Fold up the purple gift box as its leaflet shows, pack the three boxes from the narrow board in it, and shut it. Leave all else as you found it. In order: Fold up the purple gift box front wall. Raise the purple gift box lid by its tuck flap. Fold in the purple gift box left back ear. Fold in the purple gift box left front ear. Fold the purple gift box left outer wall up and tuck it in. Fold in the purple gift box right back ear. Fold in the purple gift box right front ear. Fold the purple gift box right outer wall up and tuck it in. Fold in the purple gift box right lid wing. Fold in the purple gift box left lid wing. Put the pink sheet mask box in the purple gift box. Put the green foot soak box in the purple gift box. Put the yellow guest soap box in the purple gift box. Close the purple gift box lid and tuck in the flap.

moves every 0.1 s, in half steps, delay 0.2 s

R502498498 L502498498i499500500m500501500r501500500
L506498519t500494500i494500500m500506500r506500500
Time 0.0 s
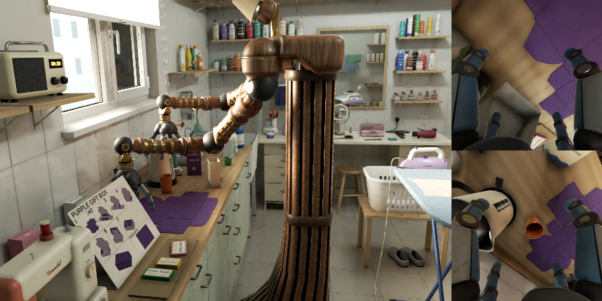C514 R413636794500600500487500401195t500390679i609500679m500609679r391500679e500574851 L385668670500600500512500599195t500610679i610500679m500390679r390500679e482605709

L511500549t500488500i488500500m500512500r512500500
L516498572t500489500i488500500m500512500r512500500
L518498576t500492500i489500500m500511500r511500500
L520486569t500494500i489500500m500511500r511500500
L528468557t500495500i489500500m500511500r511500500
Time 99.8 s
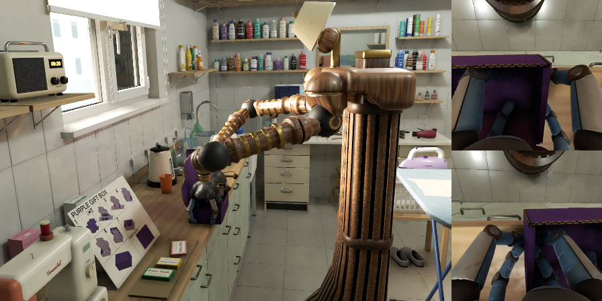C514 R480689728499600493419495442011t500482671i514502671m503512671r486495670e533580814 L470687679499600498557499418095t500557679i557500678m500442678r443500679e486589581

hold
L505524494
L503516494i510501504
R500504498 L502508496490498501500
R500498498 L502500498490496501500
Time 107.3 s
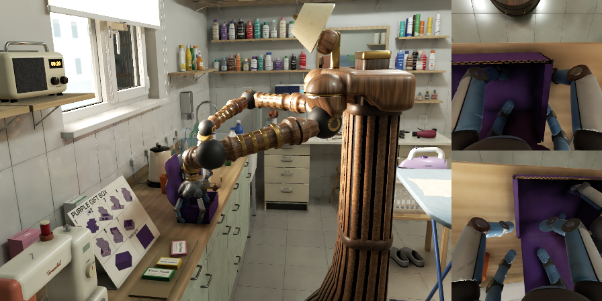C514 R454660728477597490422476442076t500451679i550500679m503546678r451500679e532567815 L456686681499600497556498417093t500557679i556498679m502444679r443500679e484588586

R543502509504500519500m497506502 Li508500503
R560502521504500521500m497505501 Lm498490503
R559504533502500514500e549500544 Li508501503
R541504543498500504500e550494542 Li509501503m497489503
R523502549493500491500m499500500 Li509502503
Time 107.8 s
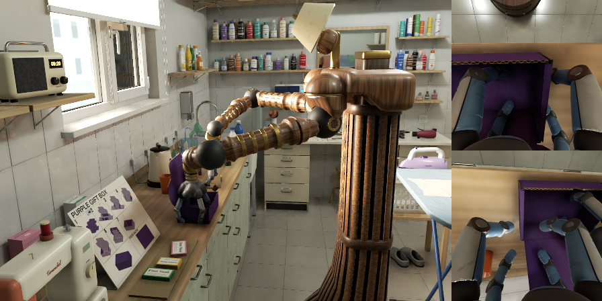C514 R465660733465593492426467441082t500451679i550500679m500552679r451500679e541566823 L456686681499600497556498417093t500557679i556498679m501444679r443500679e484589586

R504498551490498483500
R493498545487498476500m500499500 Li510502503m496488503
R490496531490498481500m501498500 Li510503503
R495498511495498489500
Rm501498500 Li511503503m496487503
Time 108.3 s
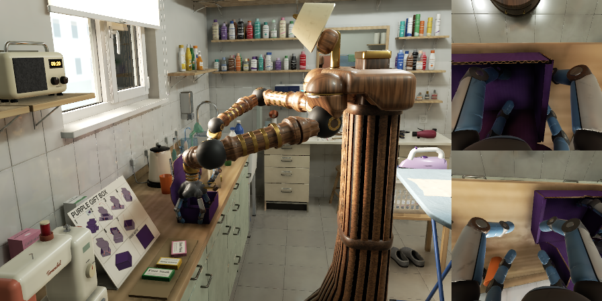C514 R466660744478596483423473443081t500451679i550500679m499551679r451500679e550565829 L456686681499600497556498417093t500557679i556499679m501444679r443500679e484588586

hold
Lm495486503
Li512504503
Lm495485503
R519502492505502494500e487486490 L505512494i513504503
R561506477516502482500e463466472 L505482494i513505503m494484502
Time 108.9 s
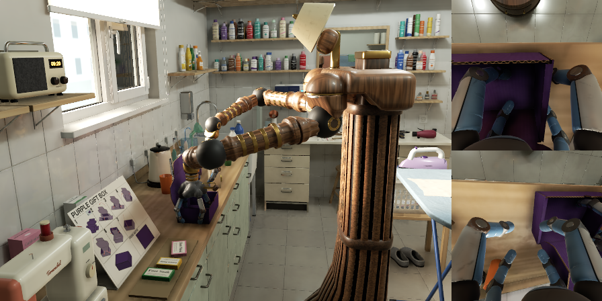C514 R466660744480596482422474443079t500451679i550500679m500549679r451500679e550566829 L456686681499600497556498417093t500557679i556499678m501445679r443500679e484588586

R584506455523502474500e441464453 L505452494
R579504438523502474500e428474440 L504430496i499500499m498496500
R557504420518502480500m500500499e418488424 L504422496i492497498m503508499
R525504398e417506418 L504422496498498500500i491497498m504512498
R501504383503500494500e417518412 L502434478504498498500t500497500i495498498m504502498r502500500
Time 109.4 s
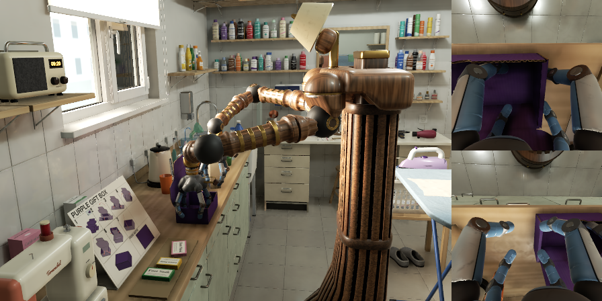C514 R482662734497600497418496442079t500451679i550500679m500549679r451500679e535558818 L457676680498600494557496418107t500557679i566503681m496430681r443500679e483580586

R487506380e420520405 L503462440517500496500i494499499m502503499
R474506392500500500500e433524412 L500484409527500495500t500495500i495500500m501505500r505500500
R457506421e453526432 L495488401531500493500i495500500m500510500
R438510459e469522452 L488486408533500494500t500495500i495500500m500511500r505500500
R424516496e478524463 L481492417537500494500t500497500i495500500m500505500
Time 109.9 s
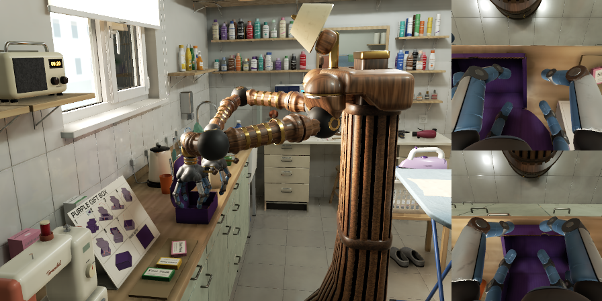C514 R477663704501600500418501443079t500451679i550500679m500549678r451500679e517562795 L456663664501599510557508418090t500552679i555500679m500443679r447500679e493579561

R426526518 L467494432539500494500t500499500i499500500m500501500r501500500
R449548524 L453502449535500494500t500496499i494500499m500506499r506500499
R473568527 L441502471525500495500t500499500i498500500m500502500r501500500
R493584529e502548500 L434502495t500498499i496500499m500504499r503500499e483518526
R503578525 L442500518500498500500t500502500i501500500m500499500r498500500e459494546
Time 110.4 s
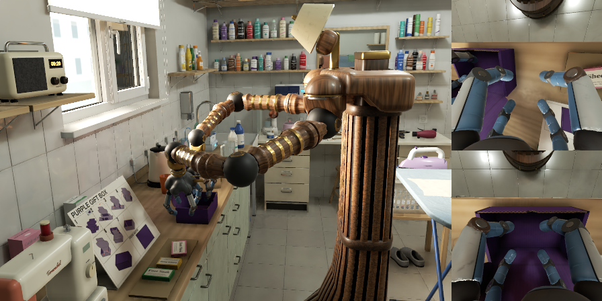C514 R462672705501600500418501443079t500451679i550500679m500549678r451500679e514571790 L447662649507592539558528424078t500548678i549500678m500450679r452500678e510593542

R507554513 L460496536490498503500
R506532505 L483494546483500504500r498500501
R504522500 L504490555477500506500i501500501
R504522500 L511490547479498506500t500500501
R504522502i499501500 L509496527
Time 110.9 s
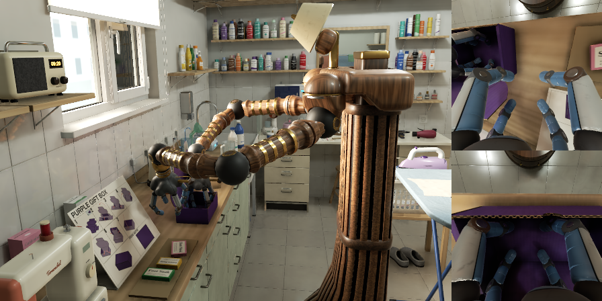C514 R461687709500600500418500443079t500451679i550499679m500549678r451500678e514578791 L436661657506595532558523422079t500549678i549500678m500451678r450500679e499588555

Ri500501500
Rt500503499i495500499m500496499r504500499
Rt500506499i490501498m500490498r510500498
Rt500511497i484501496m500485496r515500496
Rt500512497i483501496m500484496r516500496
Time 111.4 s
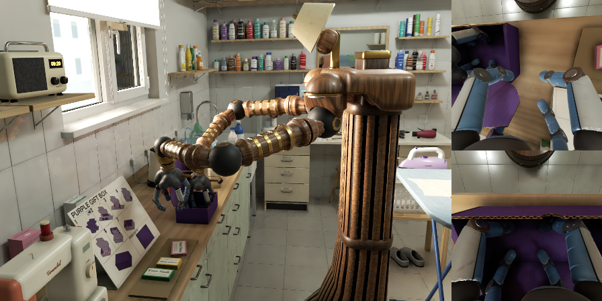C514 R461687709500600500418500443078t500451678i549499678m500548678r451499678e514578790 L437661660505596528558520421079t500549679i550500679m500451678r450500679e496586558

Rt500509498i492500498m500492498r508500498 L502498504
Rt500504500i502500501m500502501r499500501
Rt500491504i516500505m500517505r484500505
Rt500489505i516500505m500521506r483500505
Rt500489505i516500505m500521506r483501505
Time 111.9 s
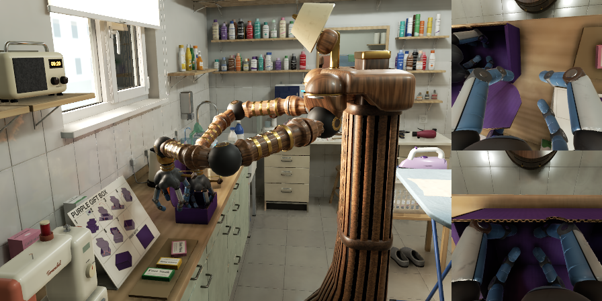C514 R462688709502600501418502443056t500459675i535500674m500534674r466500674e514578789 L437661661505596528558520421079t500549679i550500679m500451678r450500679e496586558

Rt500489504i514500504m500519505r485501504 L504500500e495496506
Rt500489503i513500503m500517504r487501503 L525500489500500504500e512494479
Rt500489503i513501503m500515504r488501503 L549500475501500512500e534498451
Rt500489503m500514504r488501503 L565506481500500518500
Rt500489503i510501503 L573514498500500520500m500502500
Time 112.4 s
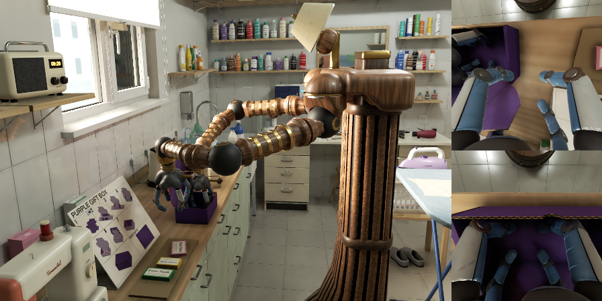C514 R461687709500600500418500443077t500453678i548500678m500549678r452500678e514578790 L442661658500596528557523421080t500549679i550500679m500449679r450500679e500585552

L566516521495500524500
Rt500490502 L552512538493500527500m503506500
Rt500490502i508500502m501510503r493500502 L530500554493500527500m505505500
L513492562493500523500m506504500e465496542
Rm501509502r494500502 L493486564492498517500e453488557
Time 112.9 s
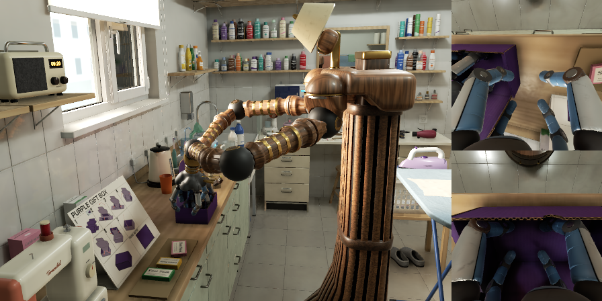C514 R461687709499600500418499443082t500450679i550500679m500552679r448500679e514578790 L455664663478594524552533421077t500549679i550500679m498452679r450500679e504586548

Rm501508502r495500502 L477486562491498509500m503500500e448484569
Rt500493502i506500502 L464488554492500497500m502498500
Rt500494502m500507502r496500502 L457490545495500487500m502496500
Rt500495502 L458494534498500484500m500495500
Ri505500502m500506502 L463498522498500484500m499494500
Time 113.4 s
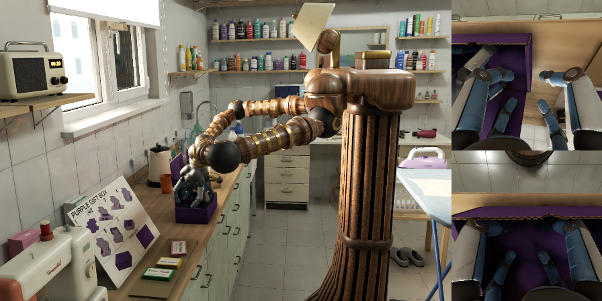C514 R461687709500600500418500443084t500448679i551500679m500552679r448500679e514578790 L450661676473594519551531420074t500549679i550500679m502455679r450500679e492583564

Rt500496501r497500501 L476498513497500490500
Ri504500502m500505502 L496500504498500498500m498494501
Rt500497501r498500501 L523500489501500510500m497493501e510498479
Ri503500502m500504502 L547500473504500521500e525498453
Rt500498500i503500501r499500501 L551502457504500521500m497496501
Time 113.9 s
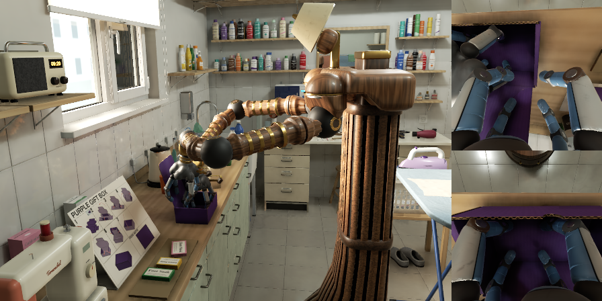C514 R461687709500600500418500443084t500448680i551500679m500552679r448500679e514578790 L444660679481597517554525420077t500549679i550500679m503452678r450500679e490582567

Rt500498501m500503501r499499501 L540504448503500512500m498498501
Rt500499501i502500501m500502501 L518504446502500498500
Rr500499501 L498500449504502484500m499500500
Rt500499500m500501501 L485498456505502476500m499501500e519490472
Rt500501500i501499501r501499501 L480496464505502474500m500502500
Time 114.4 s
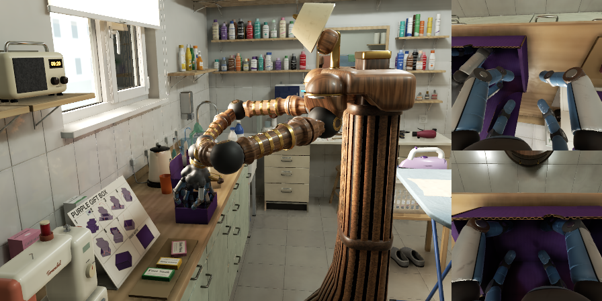C514 R461687709500600500418500443084t500448680i551500679m500552680r448500679e514578790 L453661667472594521551533420082t500549679i550500679m499447679r450500679e500583551

Rt500501500m500500501 L486496480502502482500m501503500
Ri500500501r502499500 L494496495501500492500
Rt500502500m499500500 L500498502
Rm500499500
Rt500503500i499500501r503499500
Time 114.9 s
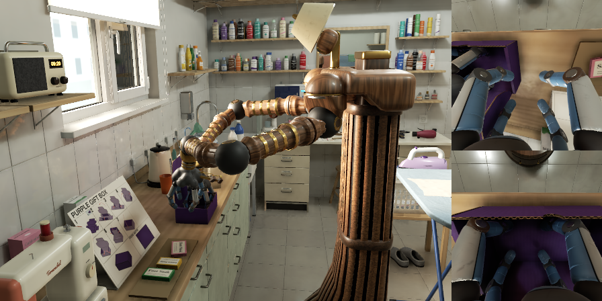C514 R461687709500600500418499443084t500448679i551500679m500552680r449500679e514578790 L450660660487596524554527421079t500549679i550500679m500450679r450500679e502582549

Ri499499500m500498500
R504512498t500504499r504499500 L520496484494500497500t500505500i504500500m500496500r496500500
R499488490i498499500m500497500 L558490448487500492500t500510500i510500500m500490500r490500500e519474472
R496456481i498500500r505500500e490476485 L590484419483500490500t500515500i515500500m500485500r485500500e535456454
R498422478t500499500r501500500e491456489 L605482407479500488500
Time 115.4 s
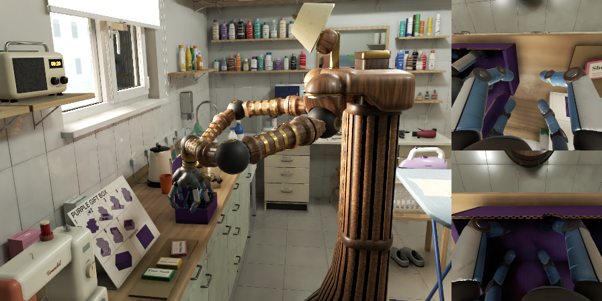C514 R460686708500600500418500443079t500452679i550499679m500550679r451499679e514578790 L455660655489598519555522419088t500554679i553500679m500447679r447500679e504579546

R508410479r499501500 L607482405477500487500
R526416483 L605484409477500485500
R548432485e505460509 L583488427481500488500e532466469
R576454486e507466511 L542494464e513480489
R591470498498500500500e517478528
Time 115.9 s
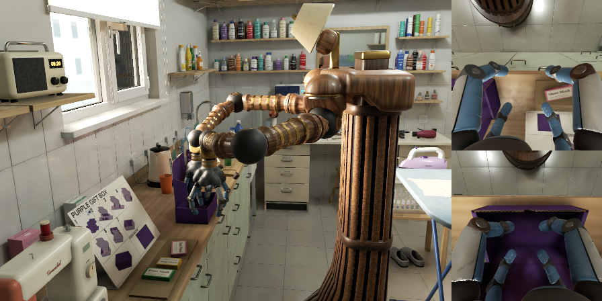C514 R465665702500600500418500443078t500451679i549499679m500549679r451500679e514565790 L481656630498600502556503417110t500565679i565500679m500435679r435500679e517568532

R594480527492500499500e537490561
R584482560484498500500e566476596 L502498502498500498500
R572486593475498503500e596440615
R560486609472500503500e614412611
R552488606472500501500e616422594
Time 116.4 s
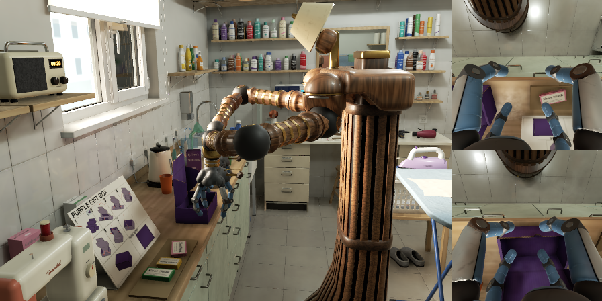C514 R489659715497599487419490443078t500451679i549499679m500549679r451500679e528554810 L483655629500600500556500417110t500565679i565500679m500435679r435500679e517566532

R547490598474500501500e623466592 L502500500
R544490595475500503500e634512598
R542490595475500503500e643536592
R544492593475500503500e641534574
R532494570482500502500e602516546
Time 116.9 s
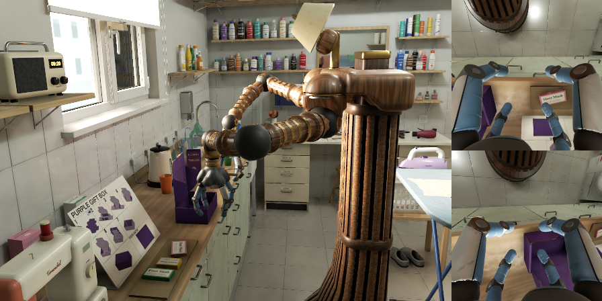C514 R500656737494594466419475446078t500451679i549499679m500549679r451500679e565547836 L483655629500600500556500417110t500565679i565500679m500435679r435500679e517566532

R517498530e540506517
R502500502e502504502
Re490502497
hold
hold
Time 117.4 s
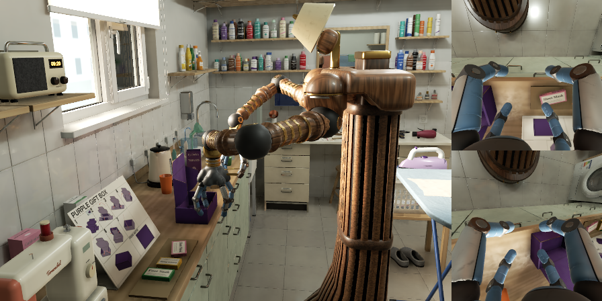C514 R504655746493591458420470449078t500451679i549499679m500549679r451500679e578548841 L483656629500600500556500417110t500565679i565500679m500435679r435500679e517567532

R506498501
R508498503 L506498499
hold
hold
hold
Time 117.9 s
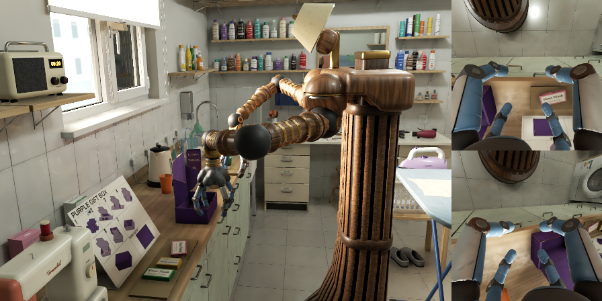C514 R505655747493591459420470449078t500451679i549499679m500549679r451500679e579548841 L483655629500600500556500417110t500565679i565500679m500435679r435500679e517566532

B503500500
B512500500
B522500500
B528500500
B527500500
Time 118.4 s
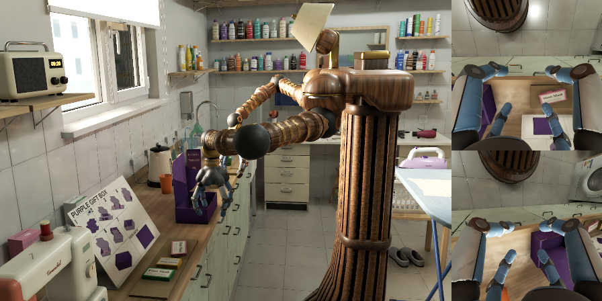C514 R501654747492591459420470449078t500451679i549499679m500549679r451500679e574548842 L479655630499600500556500417110t500565679i565500679m500435679r435500679e512567533

B519500500
hold
hold
hold
hold
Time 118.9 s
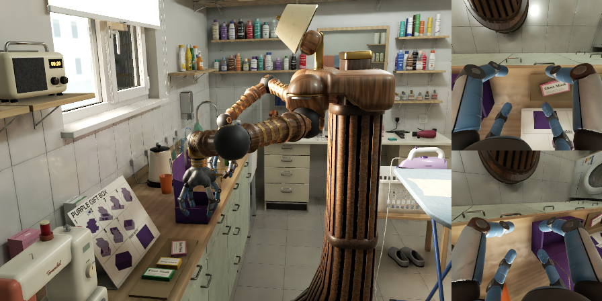C514 R492655749493591459419471449078t500451679i549499679m500549679r451500679e567548844 L470655631500600500556500417110t500565679i565500679m500435679r435500679e505566534

hold
hold
hold
hold
hold
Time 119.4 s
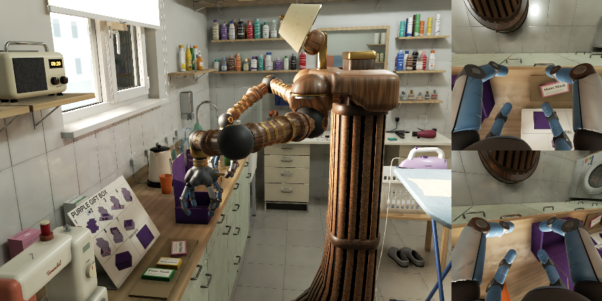C514 R492655749493591459419471449078t500451679i549499679m500549679r451500679e566548844 L470656631500600500556500417110t500565679i565500679m500435679r435500679e504567534

hold
R475524487487522505500 L471512469500490500500
R446550476475544509500 L441524437500480500500
R441558473470552513500 L430528424500476500500
R449552472472550513500 L434526426500476500500
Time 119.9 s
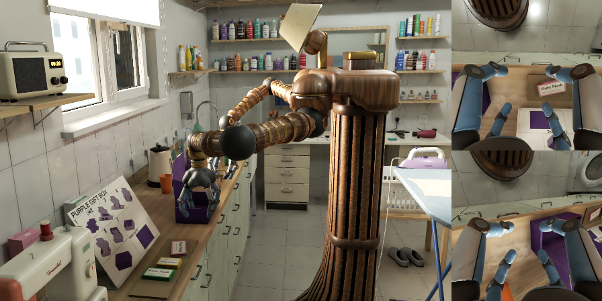C514 R486660746483586453414464465078t500451679i549499679m500549679r451500679e567556845 L464658625500600500562500422110t500565679i565500679m500435679r435500679e508568532

R465542470479536510500e502578502 L436524426500474502500e517508488
R477534471489520507500e490568497 L438524429500476502500e511506495
R486530478496510504500e489554495 L459514453500484502500
R495530487 L486506482
R502524496
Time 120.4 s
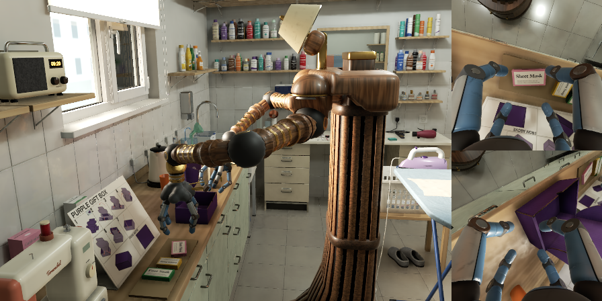C514 R476671739464577447411455496078t500451679i549499679m500549679r451500679e567575846 L447665607501600501577500436110t500565679i565500679m500435679r435500679e512571528

R504518500
R504514502
R502514502
R500512500
R500508500502500500500
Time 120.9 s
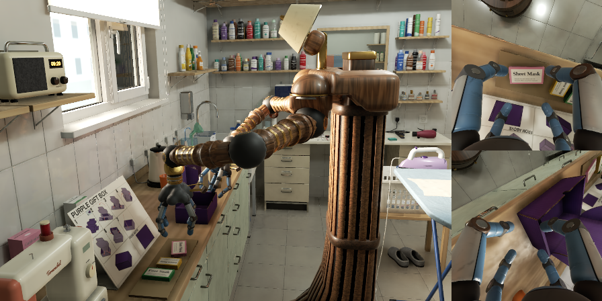C514 R476676738463576447411455497078t500451679i552502679m500549679r451500679e567580845 L447665607500600500577500437110t500565679i565500679m500435679r435500679e513571528

Ri496496500
hold
Ri496495500
Ri495495500
Ri495494500
Ri494494500 L500498500
Ri494493500
hold
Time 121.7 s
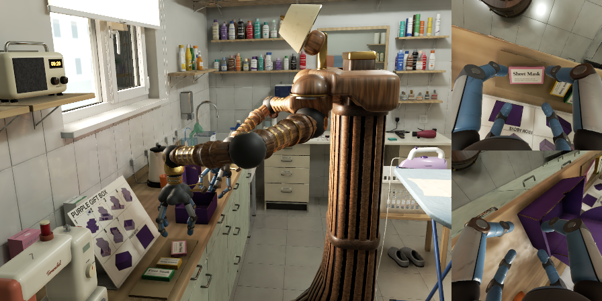C514 R476676738463576446411454497078t500451679i551502679m500549679r451500679e567580845 L447665607500600500577500437110t500565679i565500679m500435679r435500679e512572528

Ri494493500
Ri493493499
L502512500
Ri493492499 L502544500
Ri493492500 L502564500
L502566500e493540509
Ri492492500 L502558500t500495500i495500500m500505500r505500500e493530509
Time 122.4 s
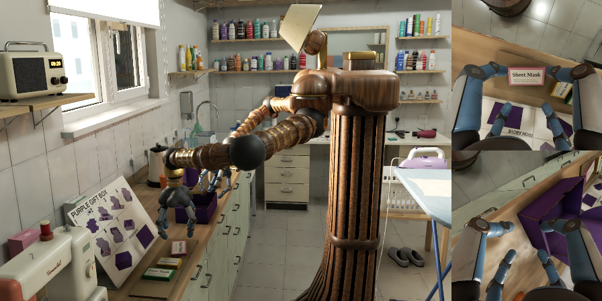C514 R476676738463576446411454497078t500451679i551501678m500549679r451500679e567580845 L447671607500600500577500436110t500565679i565500679m500435679r435500679e512577529

L502550500t500489500i489500500m500511500r511500500
Ri492492499 L502536498t500487500i488500500m500513500r512500500
L504516500t500487500i487500500m500513500r512500500
L502502500t500487500i487500500m500513500r513500500
Lt500498499i497500499m500503499r503500499
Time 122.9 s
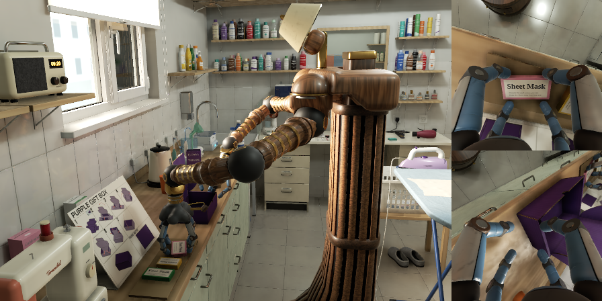C514 R476676738463575446411454497078t500451679i550501679m500549679r451500679e567580845 L447685607500600500577500436087t500553679i555500679m500446679r445500679e512584530

Lt500494497i492499497m501510496r509502497
Lt500490495i486498494m502516493r516503494
Lt500487496i483498494m502518494r519503494
Ri492491498 Li484496495
Li487494497m505515496r515507496
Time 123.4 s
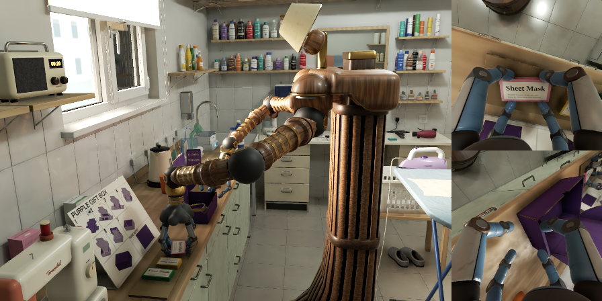C514 R476676738463575446411454497078t500451679i550501679m500549679r451500679e567580845 L447685607500600500577500437077t500549678i547503677m497452678r451496678e512584530

Li488493497
Lr515508496
hold
Ri492491499 Li488492496m506515495r515510495
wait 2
L502460500i488491496r515511495
Ri492491500 L502422502i488490496m507515496
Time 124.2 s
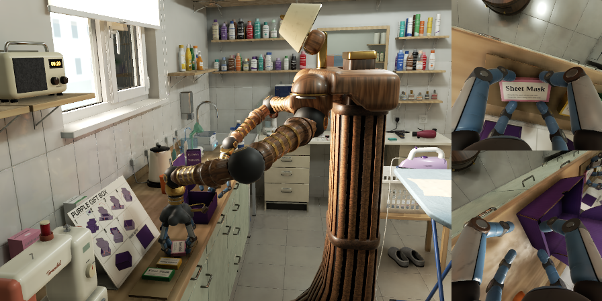C514 R476676738463575446411454497078t500451679i549500678m500549679r451500679e567580845 L447685607500600500577500437077t500549678i547503678m497452678r451497678e512583530

L503408506e496444496
L510416515i488490496m508514496r515512495
L526428541
L543440569500504498500
L558450593500508500500i488489496m509515495e458474532
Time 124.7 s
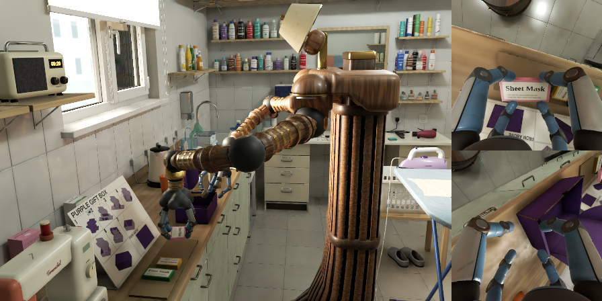C514 R476676738463575446411454497078t500451679i549500679m500549679r451500679e567580845 L449665609499600500577501437077t500549679i547502678m497452678r451497678e511572529

Ri493492498 L569462606500510500500e449480539
L580476614500518498500e440496552
L583488618500526498500e433502561
L575498621500526498500e423512576
L560504625500520498500i488488496m510515495e415516595
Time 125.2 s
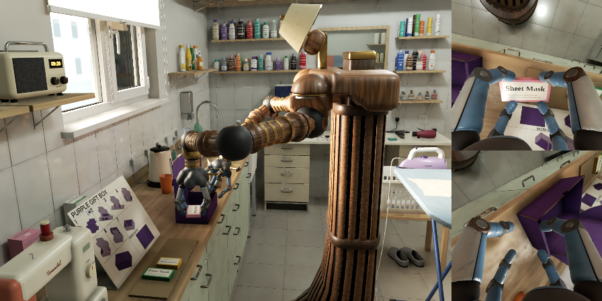C514 R476676738463575446411454497078t500451679i549500679m500549679r451500679e567580845 L469655639499600500567500426077t500549678i547502678m497452678r451497678e498568541

L540508629502512498500e415522613
L524510631502506500500e420524624
L517510633502504500500m511515495e429528627
L514510630e439522628
Ri492493499 L505512619502504500500
